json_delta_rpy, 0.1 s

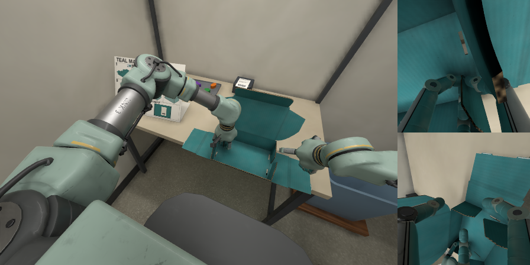R 547 -156 128, 62 12 -78, -76 34 -55, 74, tips 0 -46 147, 38 22 147, -39 22 147. L 566 117 15, 17 0 -99, -24 97 -4, 0, tips 0 10 142, 6 -3 143, -4 -3 142. Base. Camera 97 33 587, 62 29 -73, 42 -91 0

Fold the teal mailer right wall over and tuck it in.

{"right": {"position": {"x": -12.4, "y": -8.9, "z": -5.9}, "rotation": {"roll": 2.0, "pitch": 0.4, "yaw": -2.9}, "grip": 0.53}, "left": {"grip": 0.06}}
